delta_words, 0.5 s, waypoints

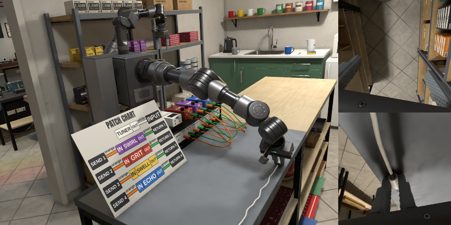R 392 560 963, 31 85 43, -81 0 59, 14. L -62 171 2073, 0 100 0, -61 0 80, 110. Base. Camera 576, -3 31 95, 100 9 0

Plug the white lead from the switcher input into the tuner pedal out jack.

R left 4 up 14 tipaway 0 close 14 L right 0 B500500500
